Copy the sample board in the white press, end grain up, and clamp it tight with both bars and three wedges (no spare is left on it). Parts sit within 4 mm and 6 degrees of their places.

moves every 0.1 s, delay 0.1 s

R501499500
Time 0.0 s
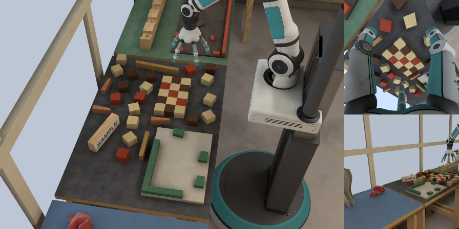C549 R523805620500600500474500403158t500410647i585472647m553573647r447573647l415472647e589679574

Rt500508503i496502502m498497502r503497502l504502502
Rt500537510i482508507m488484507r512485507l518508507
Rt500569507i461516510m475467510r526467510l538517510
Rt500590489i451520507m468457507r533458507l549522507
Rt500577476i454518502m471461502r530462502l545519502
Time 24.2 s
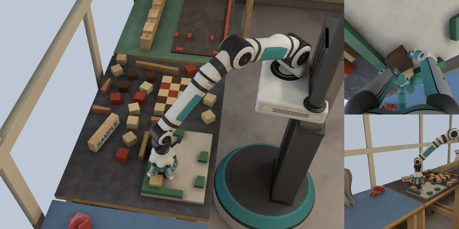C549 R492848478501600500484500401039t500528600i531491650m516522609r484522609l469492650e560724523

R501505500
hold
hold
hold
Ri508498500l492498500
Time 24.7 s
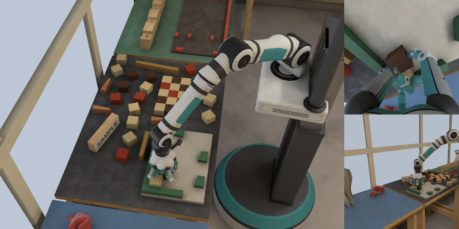C549 R492851478501600500484500401039t500528600i531491650m516522609r484522609l469492650e560726523

Ri507498500l493498500
Ri506498499l494498499
Ri505498499l495498499
Ri503498498l497498498
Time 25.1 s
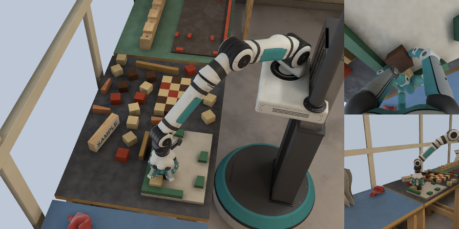C549 R492851478501600500484500401039t500528600i537490650m516522609r484522609l464490650e560726523

Ri502498498
Ri500499498l500499498
hold
hold
R495498500501500507500
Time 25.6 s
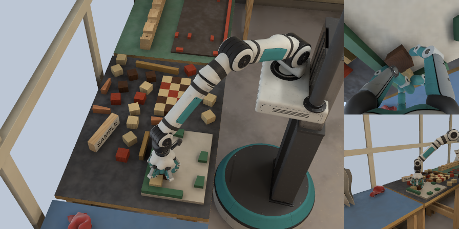C549 R492851478501600500484500401039t500528600i539488647m516522609r484522609l462488647e560726523

R488497499501500512500
R485497500501500509500
R484498502
R489499502
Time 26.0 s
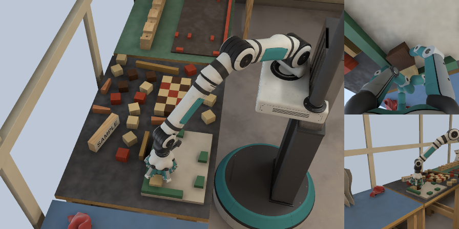C549 R487850477490599502484500401038t500528600i539488647m516522609r484522609l462488647e561725522

hold
Ri499500499
Ri497500499
R502497501i496500498
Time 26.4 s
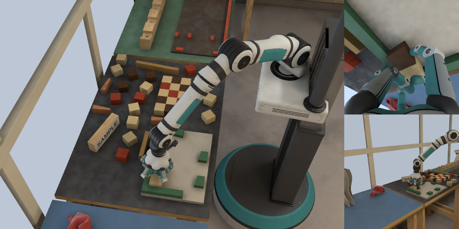C549 R484850478489599502484500401039t500528600i540487647m516522609r484522609l462488647e560726522

R505487501500500499500i496500499
R507477501499500497500i496500499
R503476506499497495500i499500500
R496482514499494494500i502500501
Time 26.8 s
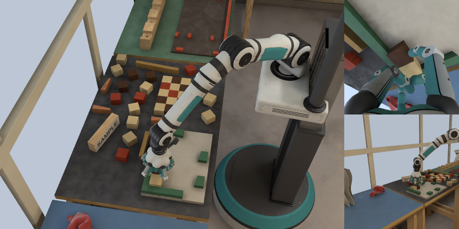C549 R486845478491600501484500401039t500528600i536487646m516522609r484522609l462488647e561723523

R483490528500487495500
R472497541500481497500
R468502548500478498500
R467502550500477499500i501500500
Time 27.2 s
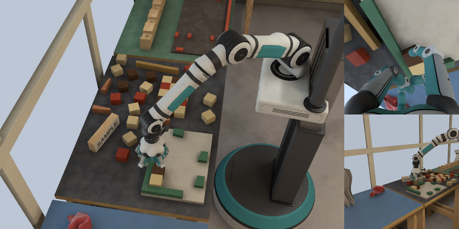C549 R479841489498600500503500400039t500528600i538487647m516522609r484522609l462488647e557723530

R467502550501476500500
R467503549501476500500
R467504549500476500500
R469505546500478500500
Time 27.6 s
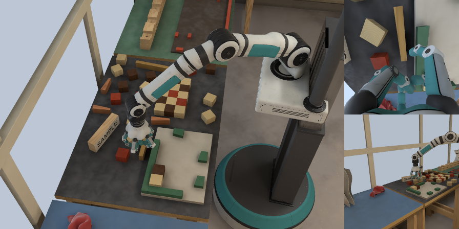C549 R466842508499600500534500406039t500528600i539487647m516522609r484522609l462488647e549730540

R478507535500484500500
R487509521500490500500
R495506510500495501500
hold
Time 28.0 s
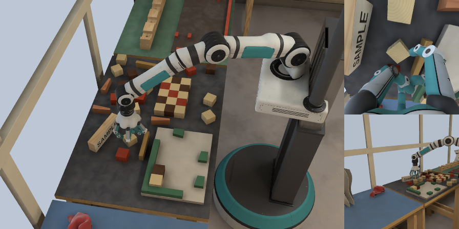C549 R454846526501600499560499420039t500528600i539487647m516522609r484522609l462488647e544740548

hold
R501499500
hold
hold
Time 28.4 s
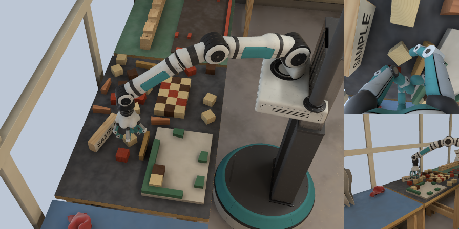C549 R453847527500600500561500421039t500528600i539487647m516522609r484522609l462488647e544740548

hold
hold
hold
R502498501
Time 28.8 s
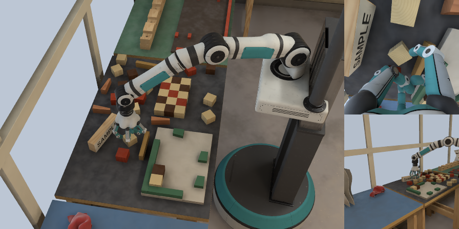C549 R453847527500600500561500421038t500528600i539487647m516522609r484522609l462488647e544741548

hold
hold
hold
R502509500
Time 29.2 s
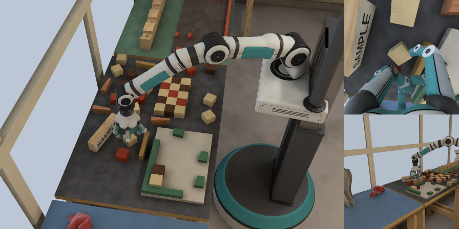C549 R453847527500600500561500421039t500528600i539487647m516522609r484522609l462488647e544740548

R503518500
R503521501
R502516501
R502509501
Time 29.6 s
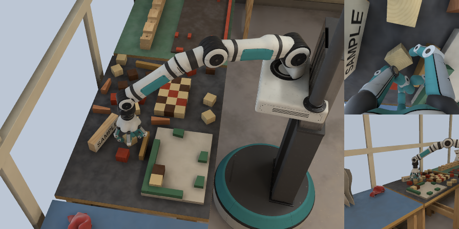C549 R454853527500600500561500421039t500528600i539487647m516522609r484522609l462488647e543744548

hold
hold
Ri494502501l507502500
Rl506501501
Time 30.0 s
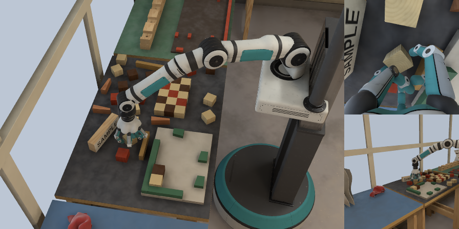C549 R454856527500600500561500421039t500528600i539487647m516522609r484522609l462488647e543746548

Ri495502501l506501501
Ri495502501l506502501
Ri495502501l506502501
Ri494502501l506502501
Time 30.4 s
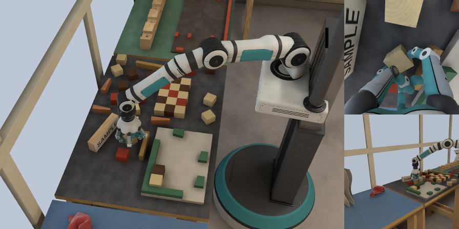C549 R454856527500600500561500421039t500528600i533489648m516522609r484522609l468489648e543746548

Ri494502501l506502500
Ri493502500l508503499
Ri491502499
Ri491501498l508502498
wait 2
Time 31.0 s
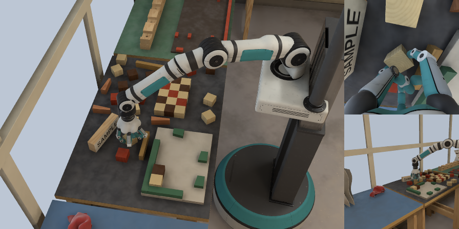C549 R454855527500600500561500421039t500528600i531491651m516522609r484522609l469491651e543746548

R501488500
R502474500
R503466499500501500500
R508467496500503500500
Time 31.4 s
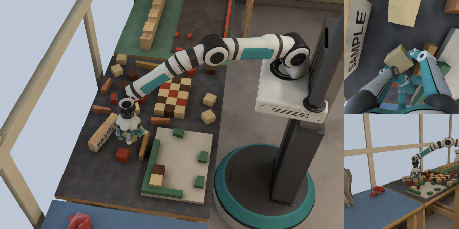C549 R454849527500600500561500421038t500528600i531491651m516522609r484522609l469492651e544742548

R520474485500510500500
R532482473500518500500
R541489465500523499500
R545493463500525499500
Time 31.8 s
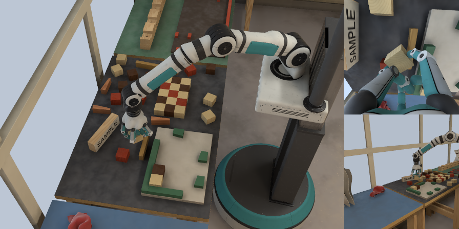C549 R464839518499600500544500410039t500528600i531491651m516522609r484522609l469492651e549728545

R546494463500526500500
R546494463500526500500
R545494463500525500500
R542496465500523500500
